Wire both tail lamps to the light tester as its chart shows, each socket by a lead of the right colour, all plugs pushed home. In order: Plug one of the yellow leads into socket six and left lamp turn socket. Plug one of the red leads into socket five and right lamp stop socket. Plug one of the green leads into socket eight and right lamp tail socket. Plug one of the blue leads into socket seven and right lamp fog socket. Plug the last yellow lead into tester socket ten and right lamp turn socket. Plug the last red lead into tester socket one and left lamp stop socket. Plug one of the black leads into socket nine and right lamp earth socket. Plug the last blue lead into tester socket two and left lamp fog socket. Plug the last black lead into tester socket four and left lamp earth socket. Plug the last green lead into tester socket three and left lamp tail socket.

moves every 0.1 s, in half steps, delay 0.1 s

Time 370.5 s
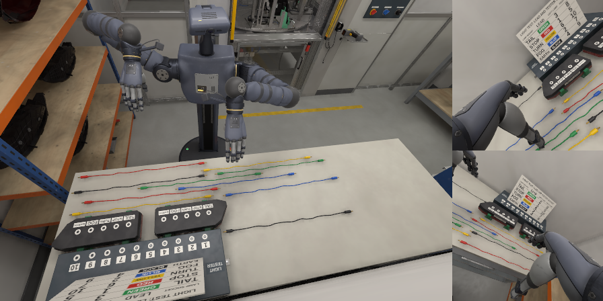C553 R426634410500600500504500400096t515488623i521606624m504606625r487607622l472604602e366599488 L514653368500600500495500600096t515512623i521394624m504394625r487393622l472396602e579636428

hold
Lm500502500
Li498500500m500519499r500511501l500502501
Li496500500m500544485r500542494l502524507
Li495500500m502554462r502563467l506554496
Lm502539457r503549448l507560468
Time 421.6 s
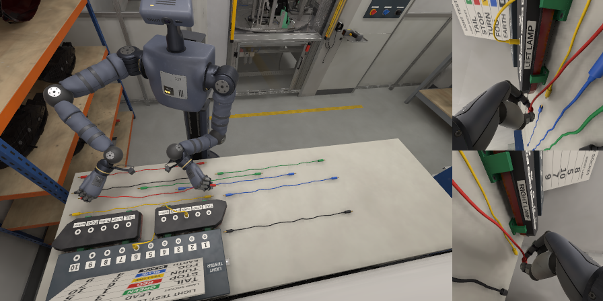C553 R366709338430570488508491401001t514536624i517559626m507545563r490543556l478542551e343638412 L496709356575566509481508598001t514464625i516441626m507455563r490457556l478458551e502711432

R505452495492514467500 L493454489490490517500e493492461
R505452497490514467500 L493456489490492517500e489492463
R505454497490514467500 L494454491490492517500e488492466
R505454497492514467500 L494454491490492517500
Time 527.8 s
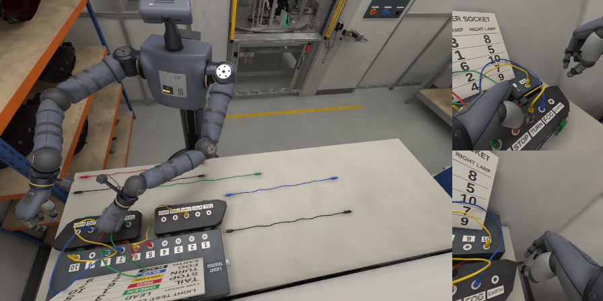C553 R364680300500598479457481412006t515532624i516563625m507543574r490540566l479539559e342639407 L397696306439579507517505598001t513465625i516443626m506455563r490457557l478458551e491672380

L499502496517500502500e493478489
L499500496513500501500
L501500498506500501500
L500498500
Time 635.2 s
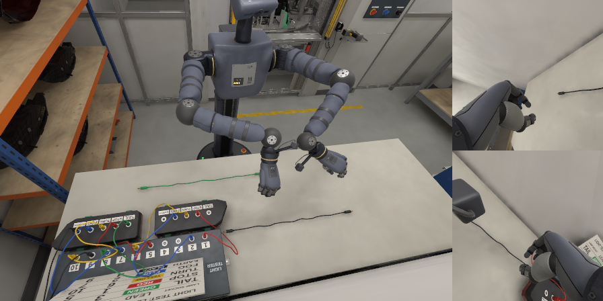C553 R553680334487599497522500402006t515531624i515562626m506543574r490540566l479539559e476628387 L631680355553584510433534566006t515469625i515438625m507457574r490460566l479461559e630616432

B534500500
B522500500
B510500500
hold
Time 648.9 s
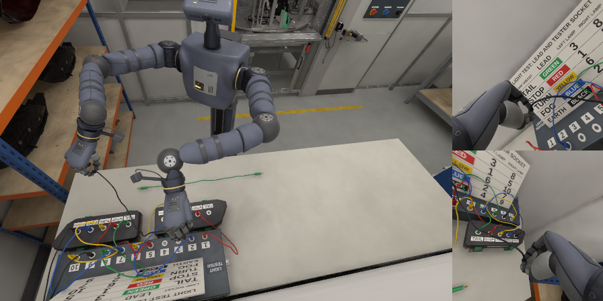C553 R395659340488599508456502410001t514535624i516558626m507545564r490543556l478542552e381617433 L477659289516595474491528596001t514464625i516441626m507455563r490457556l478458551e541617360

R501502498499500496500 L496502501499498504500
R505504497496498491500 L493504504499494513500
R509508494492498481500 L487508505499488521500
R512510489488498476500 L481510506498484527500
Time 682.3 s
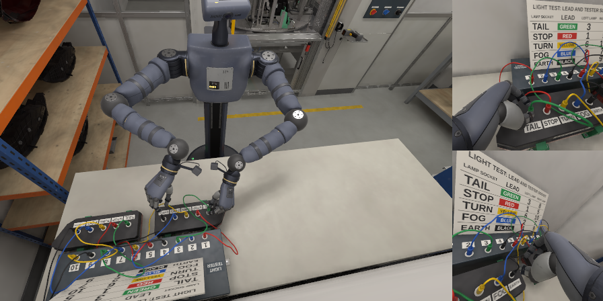C553 R456680317496597474442477422006t515532624i515562625m507544574r490541567l479539560e405632395 L498702324441579484474500597000t514463623i517442626m507455563r490457556l478459551e584645400

L502534500
L502532500
Lt505468484
hold
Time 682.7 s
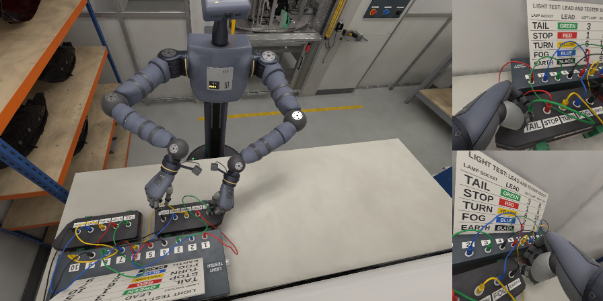C553 R456680318496597474442477422006t515532624i515562625m507544574r490541567l479539560e405632395 L498704324441579483474501597000t514463623i516442625m507455562r490457556l478458551e583646400

hold
L502526500
L500518500t504475489i505527487
L500508500502500500500t501491497i501510497
L500500500500500500500t500501500i500499500
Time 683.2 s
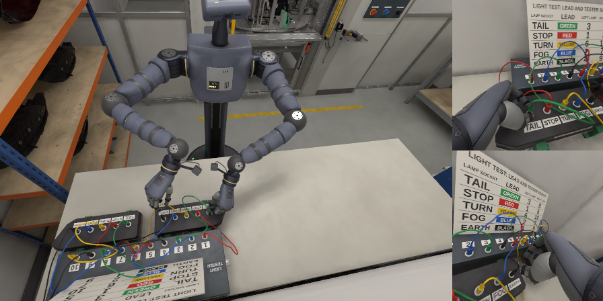C553 R456680318496597474442477422006t515532624i515562625m507544574r490541567l479539560e405632395 L498704324441579484474501597000t514463623i516442626m507455562r490457556l478458551e583646400

L500496500t501502500i500498500
L500492502t501503500i500497500
L502484501
L509476504
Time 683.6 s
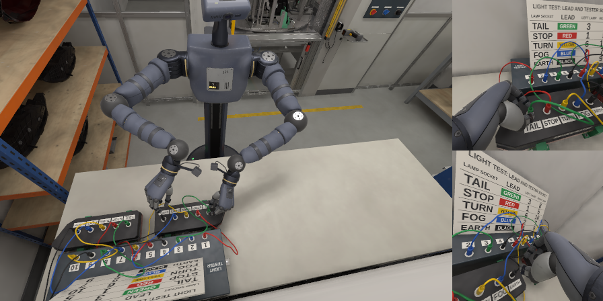C553 R456680317496597475442477421006t515532624i515562625m507544574r490541567l479539560e405632395 L498703324441579484474500597004t514466624i516439626m507455562r490457556l478458551e584646400

R499498506500498500500 L519462510m500500502r500501502l500501501e523470503
R499496513502496500500 L526448516500500498500t501501500r500503503e534458506
R498490525502492500500 L538438530501502494500t501501501m500501507r500502506l500501504e544452512
R497484540503488497500 L543434545502504489500m500503506l501503505e554446520
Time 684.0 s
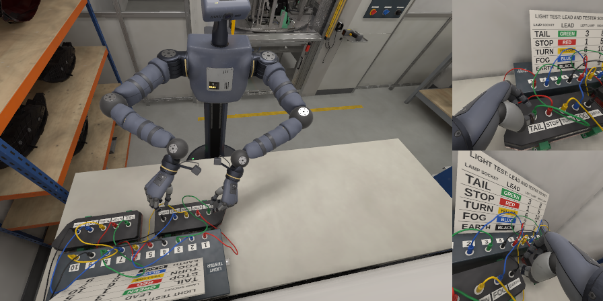C553 R456680318497597475444478420006t515532624i515562625m507544574r490541567l479539560e404632396 L501695326442579483474501596005t514467623i516438626m507455564r490459558l478459552e589640401

R496480552505484497500 L549430554503506487500t500501501m499501506r500500503l501502505e557438526
R494480561505482497500 L555432561505506487500i499500499m499500505r500500502l501501504
R494478561505480497500 L560438564505506485500r500500502
R493478559507478496500 L564450565503506485500r500500502
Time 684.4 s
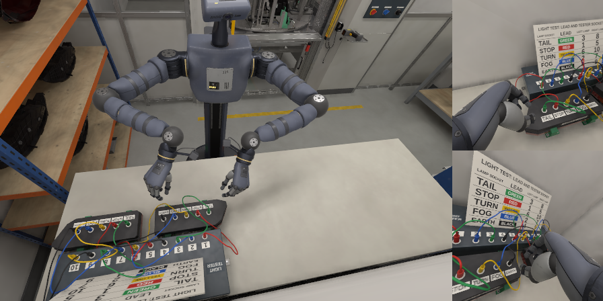C553 R455676329501597478453481414006t515532624i515562625m507544574r490541567l479539560e395630402 L513680337448584486477502597006t515468625i516438626m506457572r490460563l479461557e602628407

R491478560507478496500 L572462563505506485500m500500501r500500502l500500501e562458553
R490480562507476496500 L578472564505508485500r500500502l500500501e561462562
R490480562507476496500 L581478565505508485500e561472568
R489480560507476496500 L583480567504506483500e560482574
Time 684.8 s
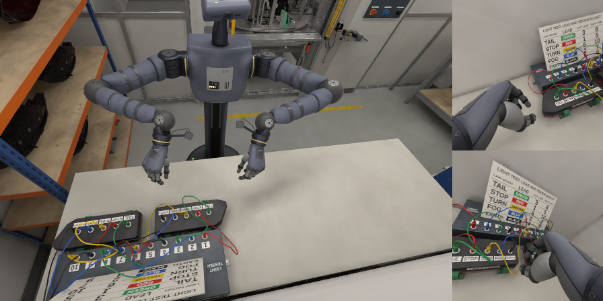C553 R453671343507598483468487406006t515532624i515562625m507544574r490541567l479539560e385628411 L529671351458590490481502598006t515468625i515438625m506457574r490460565l479461559e616619419

R491478560507474496500 L583478567504506483500e555486578
R491480560509474496500 L583480567505506485500e552492584
R489480560509476496500 L583480565505506485500e547496588
R489480560507476496500 L583480565504506483500e544500592
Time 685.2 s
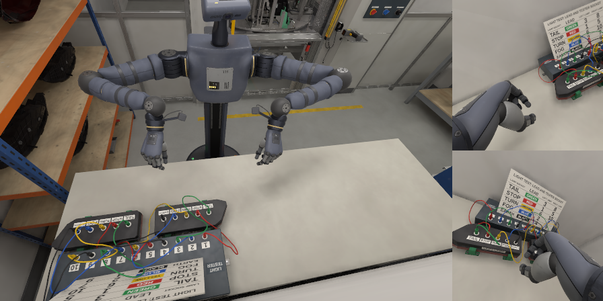C553 R451667356513599491486493401006t515532624i515562625m507544574r490541567l479539560e376626422 L547667366469595493486502599006t515468625i515438625m506457574r490460566l479461559e628616436

R491480558507476496500 L578480562505506485500
R492482553507478496500 L573482557505506487500
R495488540505484497500 L557488544504504489500
R495492524504490499500 L537492528502504491500
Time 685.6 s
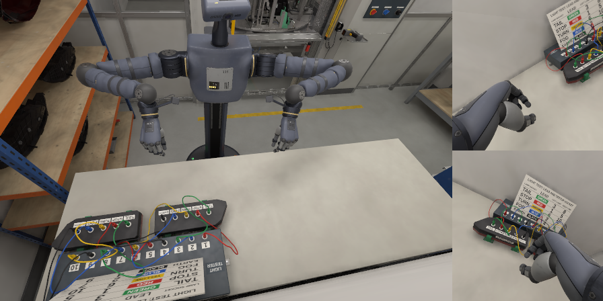C553 R450662369516599498503498400006t515532624i515562625m507544574r490541567l479539560e370626434 L565662379479598497490501599006t515468625i515438625m506457574r490460566l479461559e637618456

R496498509502494500500 L517496510
R498500500 L504500501
R500502498502500500500
R500500500
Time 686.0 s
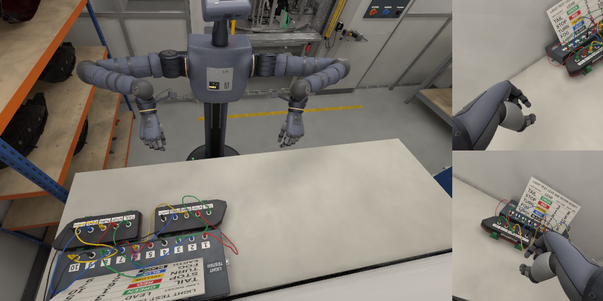C553 R449661373517598500509499400006t515532624i515562625m507544574r490541567l479539560e368626437 L570661383483598498492501600006t515468625i515438625m506457574r490460566l479461559e638620462

hold
hold
hold
hold
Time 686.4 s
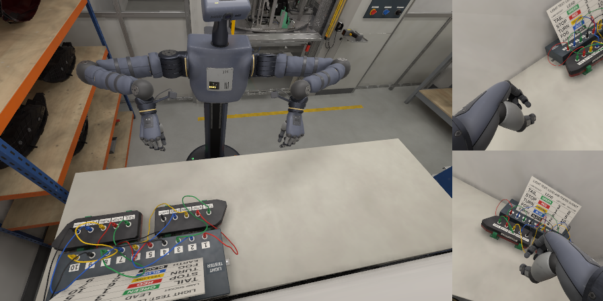C553 R449661373517598501508500400006t515532624i515562625m507544574r490541567l479539560e369626437 L570661383483598498492501600006t515468625i515438625m506457574r490460566l479461559e638620462

hold
hold
hold
hold
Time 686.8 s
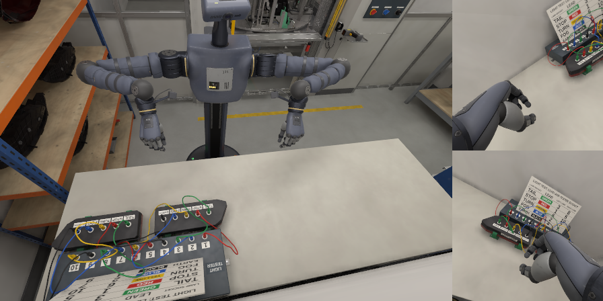C553 R449661373517598501508500400006t515532624i515562625m507544574r490541567l479539560e369626437 L570661383483598498492501600006t515468625i515438625m506457574r490460566l479461559e638620462

hold
hold
hold
hold
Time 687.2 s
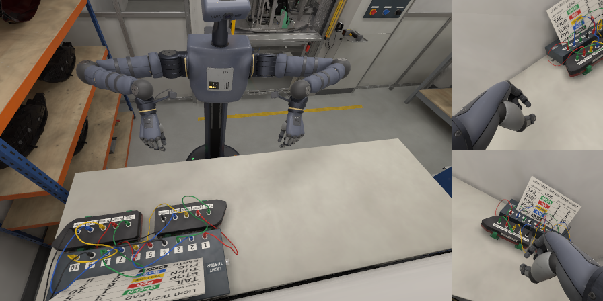C553 R449661373517598501508500400006t515532624i515562625m507544574r490541567l479539560e369626437 L570661383483598498492501600006t515468625i515438625m506457574r490460566l479461559e638620461

done
